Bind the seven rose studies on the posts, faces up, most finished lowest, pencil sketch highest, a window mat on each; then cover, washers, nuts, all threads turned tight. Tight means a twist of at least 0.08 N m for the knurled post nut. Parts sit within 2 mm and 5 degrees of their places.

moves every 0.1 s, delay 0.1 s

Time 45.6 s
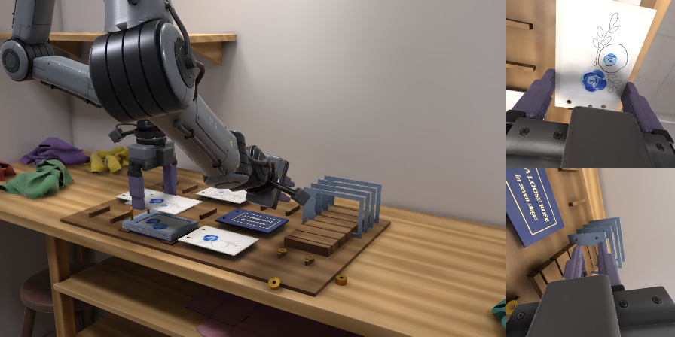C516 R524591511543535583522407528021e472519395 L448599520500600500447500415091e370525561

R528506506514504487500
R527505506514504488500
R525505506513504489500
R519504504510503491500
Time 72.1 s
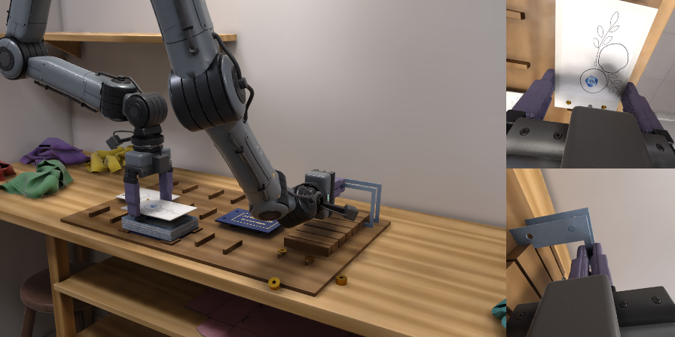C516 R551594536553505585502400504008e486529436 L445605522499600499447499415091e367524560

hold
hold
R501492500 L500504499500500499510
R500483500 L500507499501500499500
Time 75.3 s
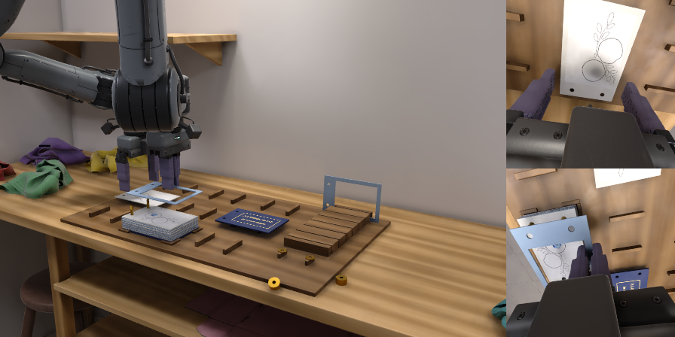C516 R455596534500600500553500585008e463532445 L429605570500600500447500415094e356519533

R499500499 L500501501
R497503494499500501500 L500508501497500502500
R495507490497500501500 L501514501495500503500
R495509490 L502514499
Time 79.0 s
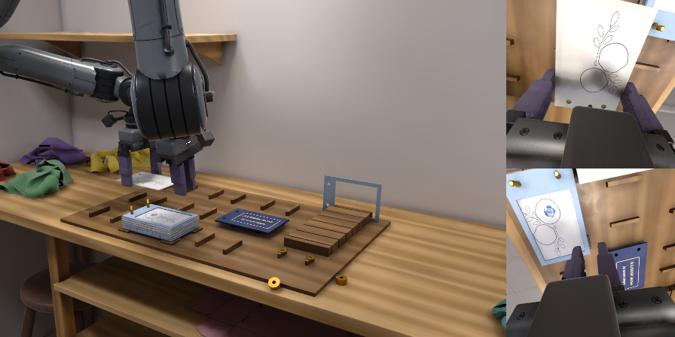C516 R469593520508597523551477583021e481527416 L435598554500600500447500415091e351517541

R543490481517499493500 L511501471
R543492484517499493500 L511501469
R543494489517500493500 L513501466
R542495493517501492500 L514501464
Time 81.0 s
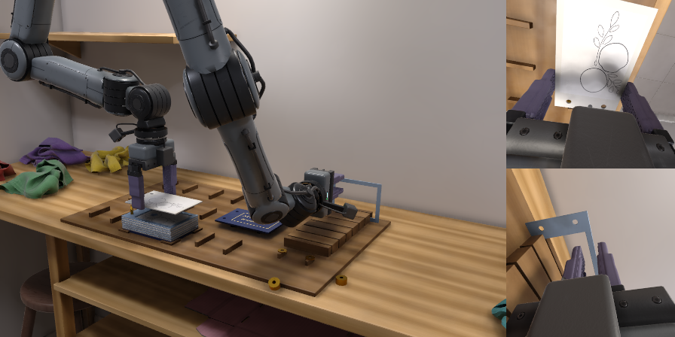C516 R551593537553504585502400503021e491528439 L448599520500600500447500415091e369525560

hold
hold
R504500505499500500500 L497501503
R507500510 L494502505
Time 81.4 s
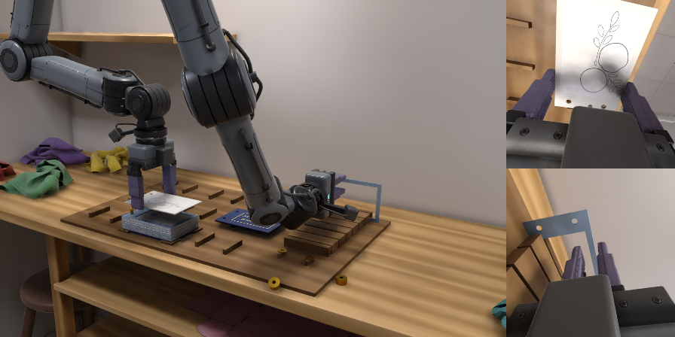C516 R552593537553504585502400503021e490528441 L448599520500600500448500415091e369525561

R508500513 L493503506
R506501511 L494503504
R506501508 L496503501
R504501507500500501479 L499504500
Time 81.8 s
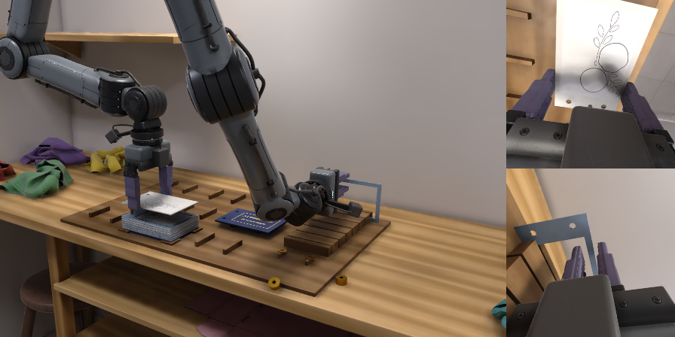C516 R555594542553504585502400503021e491527448 L445601522500600500448500415091e367524562

R503500504 L500505500
L500506500
L500508500
L500509500
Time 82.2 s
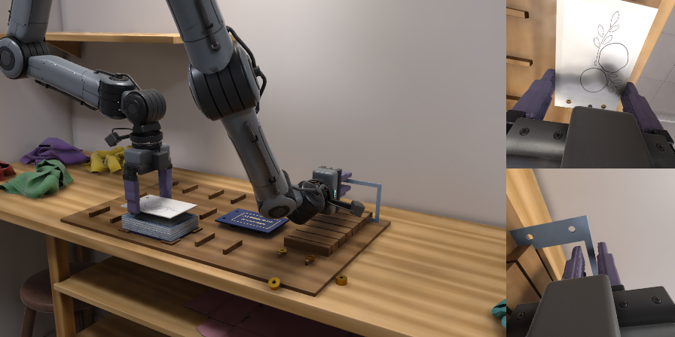C516 R556594543553504585502400503010e491527449 L445604522500600500447500415091e367524562

L500506500
hold
hold
hold
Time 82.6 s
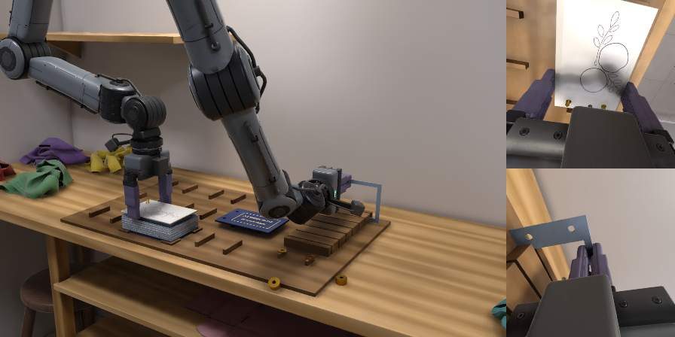C516 R556594543553504585502400503008e491527449 L445605522500600500447500415091e368524562

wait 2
R500492500 L500502500500500500510
R500483500499500500500 L501504500
R494481495497499502500
R485484491495498504500
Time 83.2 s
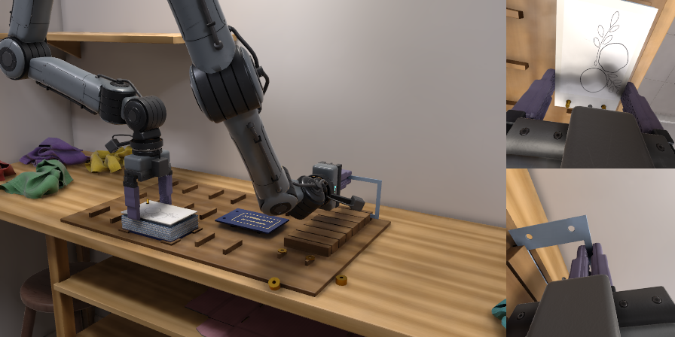C516 R556589543553505585503400504008e495526438 L445606522500600500447500415091e368525562

R473491483492497508500
R464496477489497511500e511485447
R460498474487496511500
R459499474486496512500 L500499500
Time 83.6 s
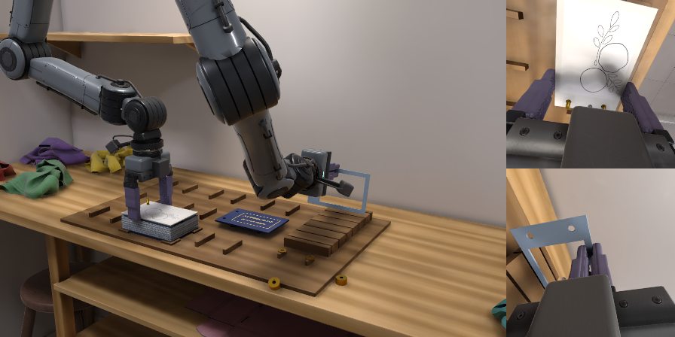C516 R541585533547528584517404522008e499520415 L445606522500600500447500415094e368524562

R458499474486496513500 L499491500
R457499473487495513500 L496482502
R457499474487496512500 L483479511500501500500
R458500476486496512500 L468483521
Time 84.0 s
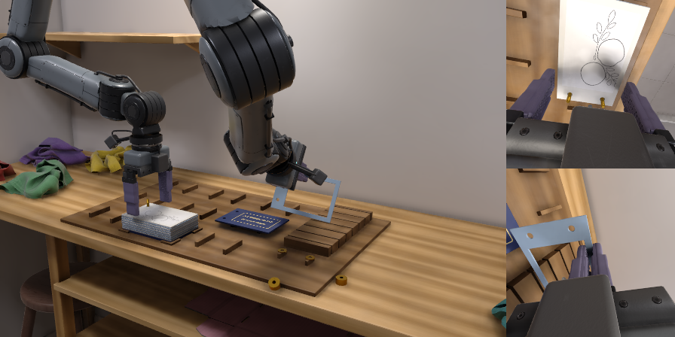C516 R522585520535553577532416543008e501512400 L442600524500600500447500415094e363522563

R456501481485497512500 L457491528
R457502485485497511500 L455498529
R457504491485498511500e503500502 L455501530e460466510
R456505497484498510500 L457501529e465466508
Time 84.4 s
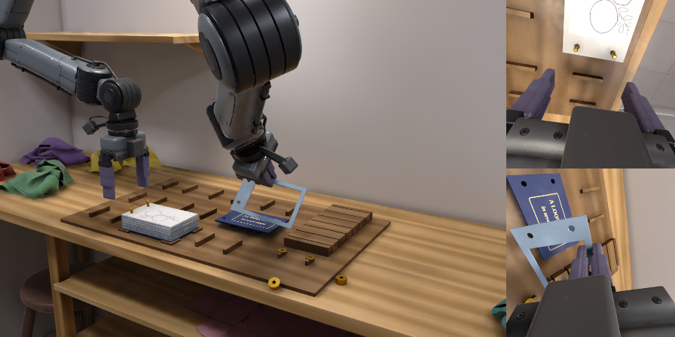C516 R503586513521574564543435562008e502509395 L423598536500600500447500415094e345508568

R456505504483499509500 L466501522e476472510
R456507509482499509500 L478501515e487481510
R457508515482500508500 L490500508e494491506
R458509521482501506500 L497500502
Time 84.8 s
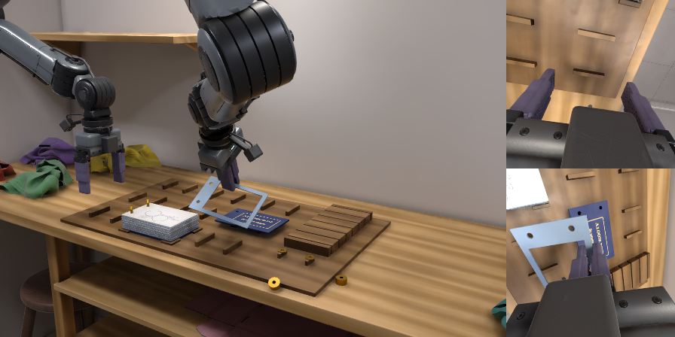C516 R486588514511589545548456576008e498518407 L412598543500600500447500415094e338499572

R457511527481501505500
R458511531481501505500
R458510532481501505500
R460509530482501504500
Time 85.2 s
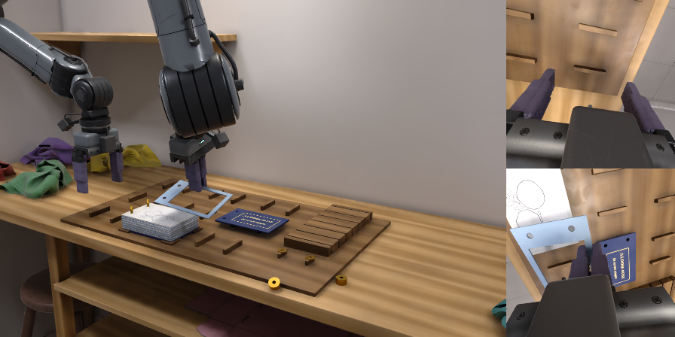C516 R465594527503599514552486585008e474531432 L412598543500600500447500415094e338499572

R468506523487500503500
R479504515491500502500
R490502506
R497500503
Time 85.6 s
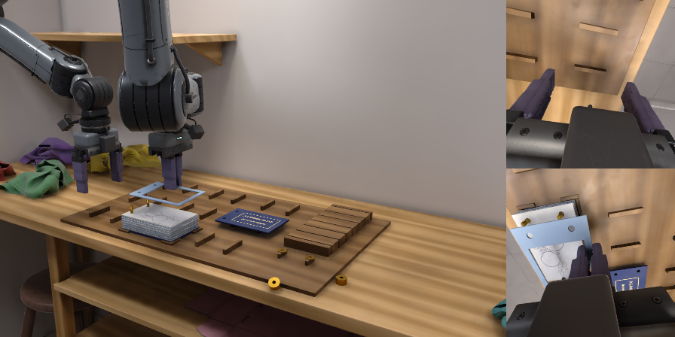C516 R455596534500600500552500585008e464532448 L412598543500600500447500415094e338499572

hold
hold
R497503496499501501500
R495506491497501501500
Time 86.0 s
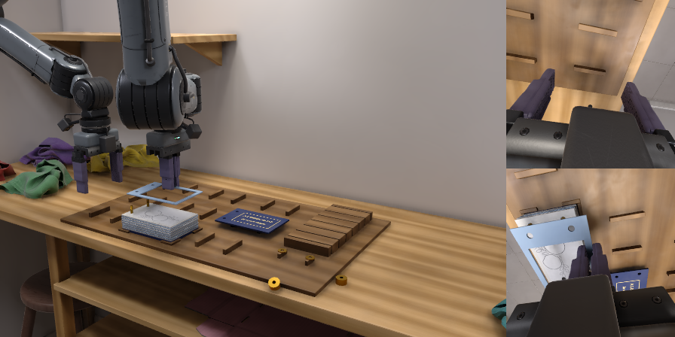C516 R454596533500600499552501585008e463532447 L412598543500600500447500415094e338499572

R494508490
R495509492
R498509495
R500509498
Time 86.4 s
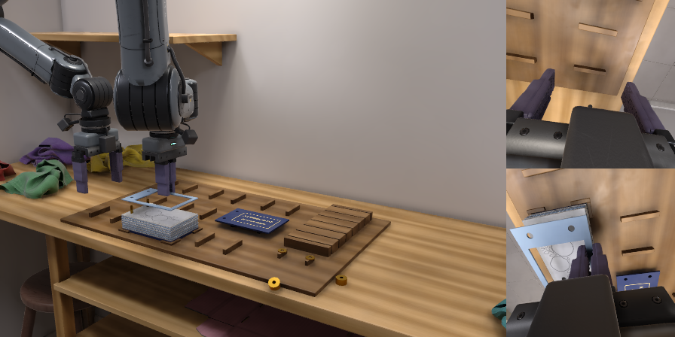C516 R452600530500600497553503585008e464532446 L412598543500600500447500415094e338499572

R500508500
R500507500
R500508500
R500509500
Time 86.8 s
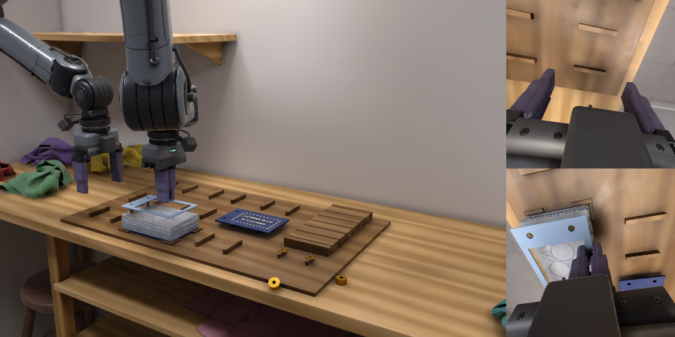C516 R452604530500600497553503585008e466532446 L412598543500600500447500415094e338499572

R500506500
R500502500
hold
hold
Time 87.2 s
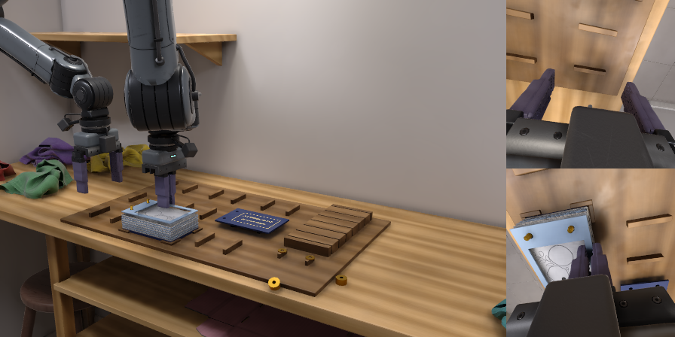C516 R452605530500600497553503585008e467532447 L412598543500600500447500415094e338499572

R500500501500500500510 L502500500
R499501501501500500508 L504500500
L506500499
L507500498
L509500498
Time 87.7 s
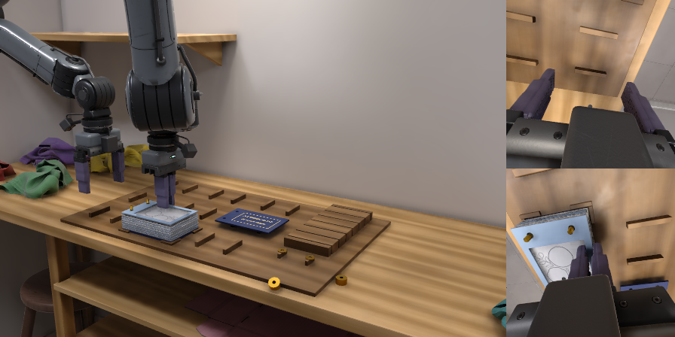C516 R452605530500600498553502585016e467532446 L414598543500600500447500415094e339501570

L511500498
L513500498
R500499500 L515500497
R501491500 L517500497
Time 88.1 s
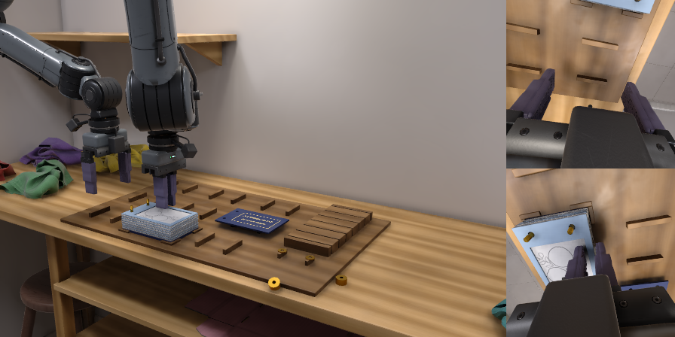C516 R452605530500600498553502585016e467532446 L420598542500600500447500415094e342506566

R503483498500501500512 L518500496
R510481492500507500500 L518500496
R519485486499514500500 L518500496
R525492482499518500500 L520500496
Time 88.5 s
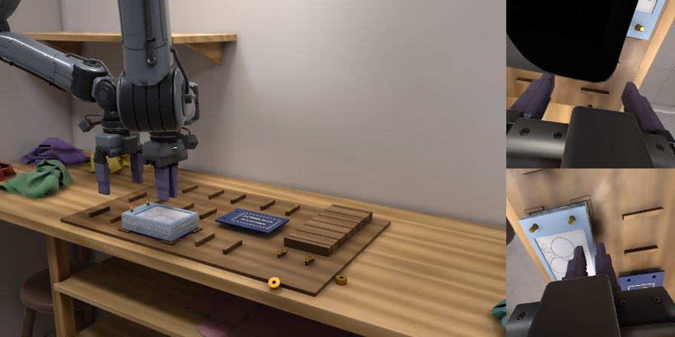C516 R457598527499600498562502579016e463532441 L428598540500600500447500415094e346512561

R526498482500518500500 L521499496
R526500482500519499500 L521500496
R526501481500519499500 L520500496
R526501481500518500500 L521500496
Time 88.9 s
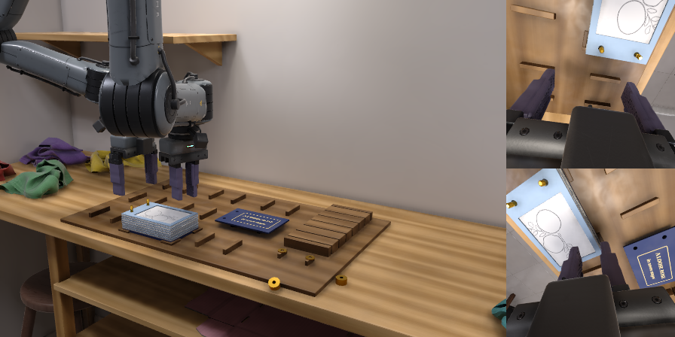C516 R468597519499600498582502558028e461532433 L437598539500600500447500415094e353517556

R526500481500518500500 L522500496
R526500482500519499500 L523500496
R526501482500519499500 L523500496
R527500482500519499500 L524500495
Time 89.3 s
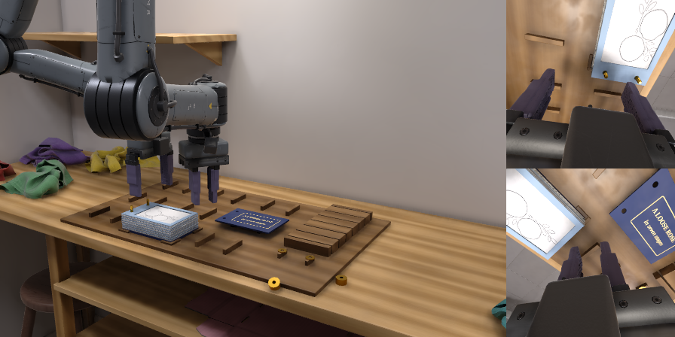C516 R480597511499600499595501532028e458531426 L447598537500600500447500415094e361523553

R526500482500519500500 L526499495
R526500482500518500500 L527499495
R526501482500518499500 L527500495
R526501482500519499500 L529500495
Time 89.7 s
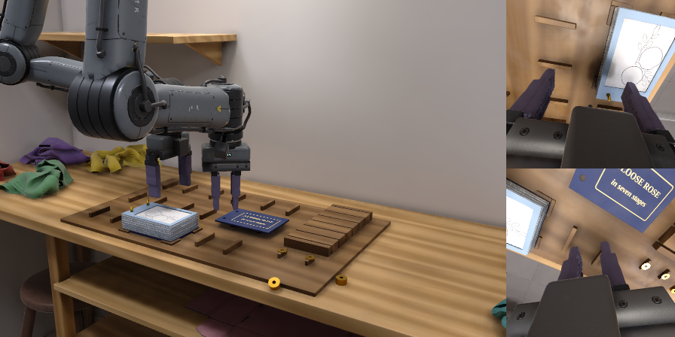C516 R490598504499600499600502508028e454531423 L457598535500600500447500415094e372528550

R527500481500519499500 L531500494
R526500482500519499500 L533500494
R526501481500518500500 L535500493
R526501481500518500500 L539500493
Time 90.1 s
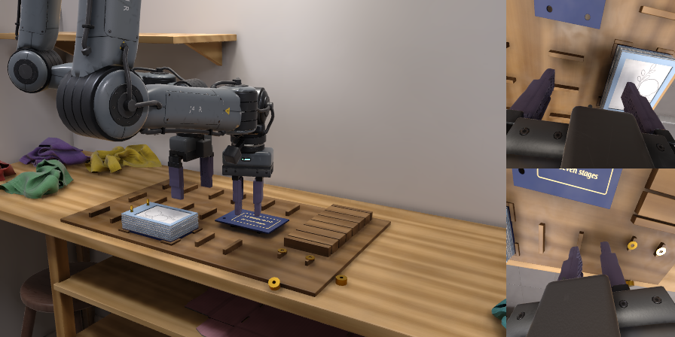C516 R503598495499600500597501475028e451530424 L473598532500600500447500415094e386531547

R526502482500519499500 L542501493
R526507483500518499500 L544505491
R523513484500516500500 L542510491
R515518490500511500500 L529514495
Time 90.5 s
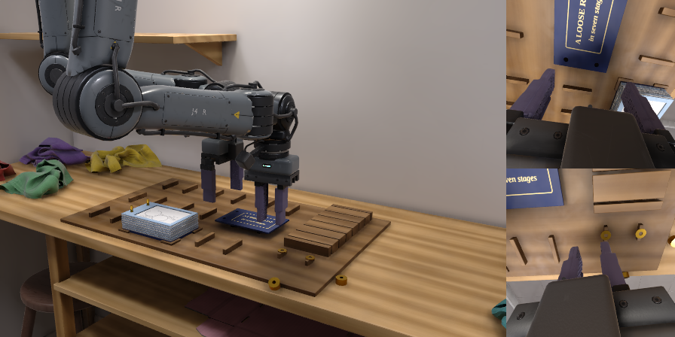C516 R513600488499600500588501453028e450531427 L490600529500600500447500415094e405532545

R506519496 L513516498
R500512499 L503511500
L501504500
hold
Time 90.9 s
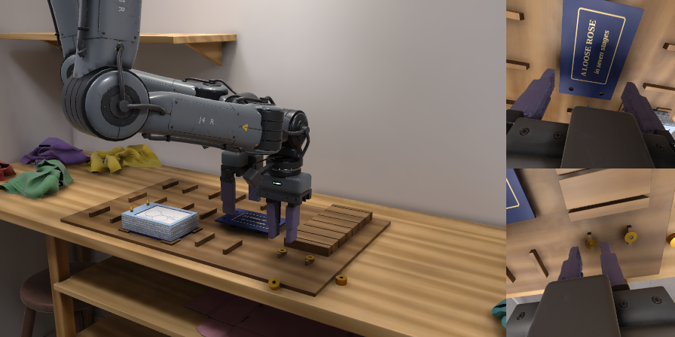C516 R516606486499600500585501447028e452531427 L496605528500600500447500415094e410532546

L499500500
L499501500
L500508501497500502500
L501515502495500503500
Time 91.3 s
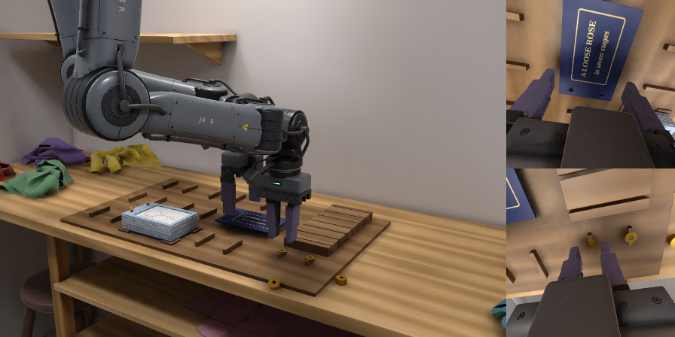C516 R516606486499600500585501447028e452531426 L496606528500600499447499415094e410532545

L501514501
L500510500
R500500500500501500500 L499505499
L499502498
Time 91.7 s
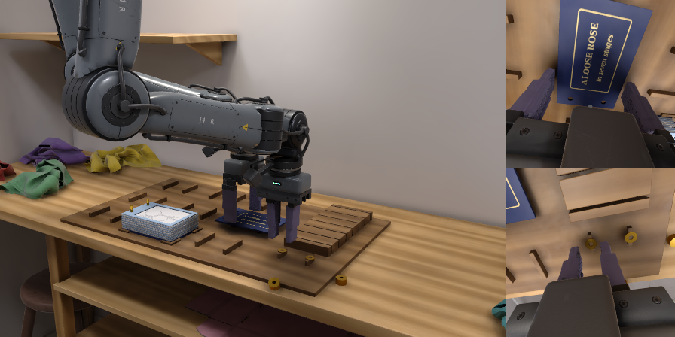C516 R516606486499600500585500447028e452531426 L496611528497600495447495416094e412531544

L499503498502500498500
L500505499504500497500
L500503500503500498500
L500501500
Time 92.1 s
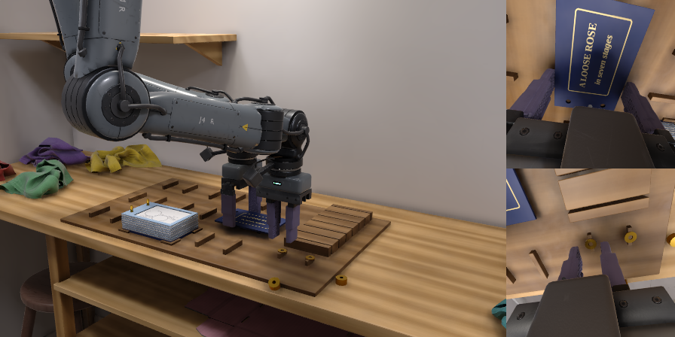C516 R516606486499600500584500446028e452531426 L496613528500600499447499415094e412532547

L500500500
L500500500500501500491
L500500500
hold
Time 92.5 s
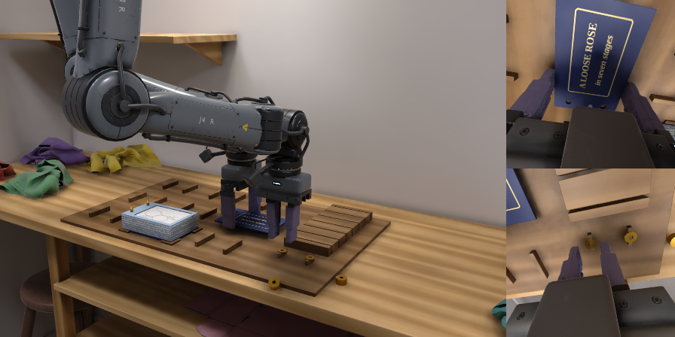C516 R516606486500600500584500446028e452531426 L496613528500600499446500416094e412532547

hold
hold
hold
L500499500
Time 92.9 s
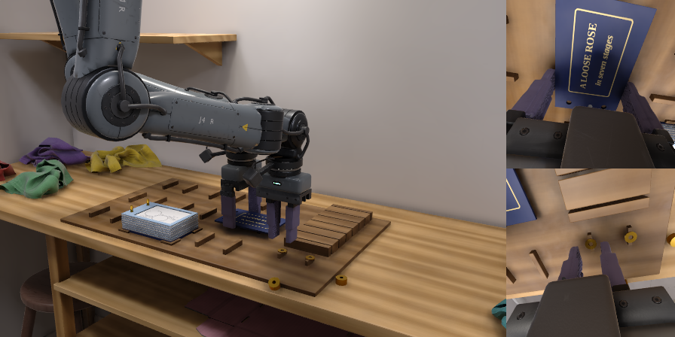C516 R516606486500600500584500446028e452531426 L496613528500600499446500416091e411532547

L500492500500499500492
L499483500
L494473500
L487468499
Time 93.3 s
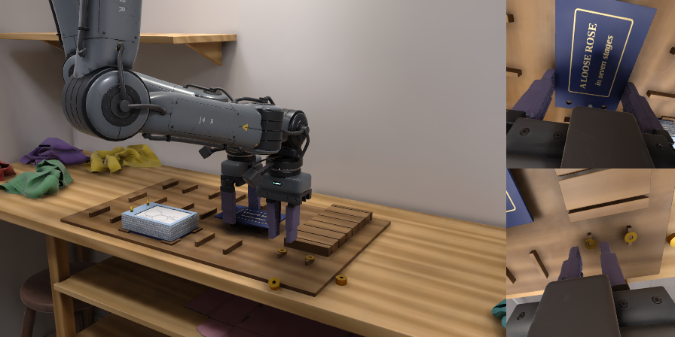C516 R516606486500600500584500446028e452531426 L495605528501600499447500415091e408532546

L473475496
L460486494
L452495493
L451500493
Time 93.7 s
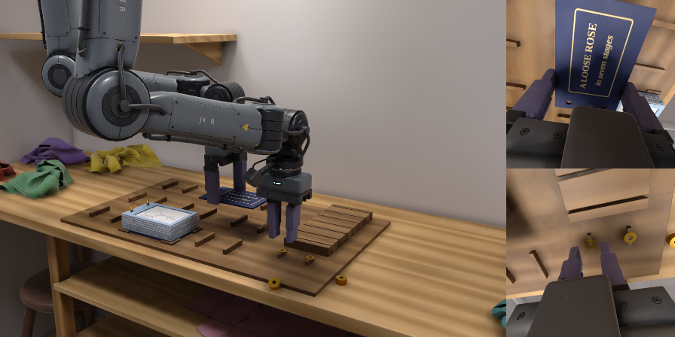C516 R516606486499600500584501446028e452531427 L479598525501600499447500415091e392532547

R500500500 L452502492
L453502492
L454501493
L458501494
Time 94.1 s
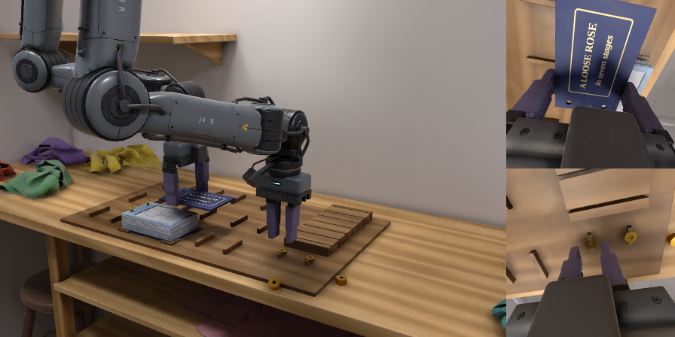C516 R516606486499600500584501446028e452531426 L458598522501600500447500415091e375528554

L469501495
L480501497
L490500498
L497500499
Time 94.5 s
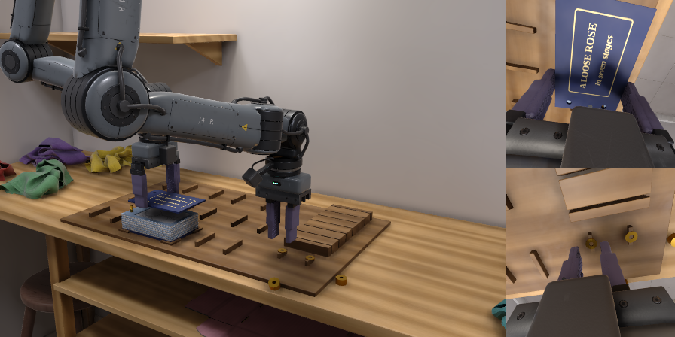C516 R516606486499600500584500446028e452531426 L448599520500600499447500415091e369525560

L500500500
hold
R500501500 L500500501
R500506499 L497501503501500500500
R500511499500500499500 L494503504
